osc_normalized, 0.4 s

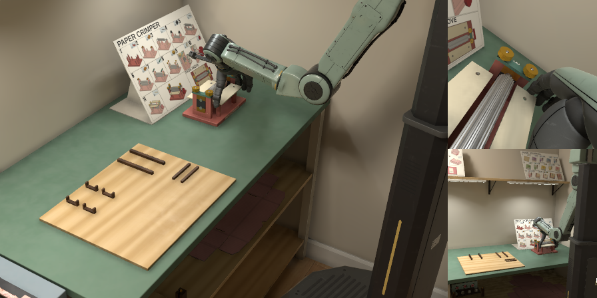R 625 9 75, 3 -1 -100, 21 -98 1, 115, tips 20 -23 141, 28 139 142, 5 132 144, -16 129 144. Base. Camera -651 1392 1099, 57 -61 -55, -72 -69 3

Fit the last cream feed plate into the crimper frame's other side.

[0.002, 0.000, -0.049, 0.000, 0.000, 0.000, -1.00, 0.000, 0.000, 0.000, 0.000, 0.000, 0.000, 0.000, 0.000, 0.000, 0.000, 0.000, 0.000, 0.000, 0.000, 0.000]
